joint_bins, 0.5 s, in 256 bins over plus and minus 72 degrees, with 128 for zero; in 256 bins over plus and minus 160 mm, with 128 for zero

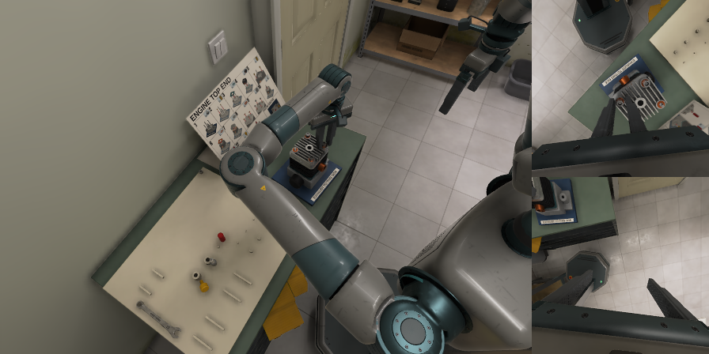R joints 159 -16 130 133 35 51 109, 354 -401 327, 0 0 -100, 0 -100 0, 128. L joints 92 7 -84 93 -88 96 -111, 558 -74 190, 0 0 -100, 30 95 0, 24. Torso joints 742. Base. Camera 168 412 988, 44 -27 -86, -62 -78 -6

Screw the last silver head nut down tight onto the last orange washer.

128 128 128 128 128 128 128 255 132 135 131 131 130 129 142 48 128 128 128 128
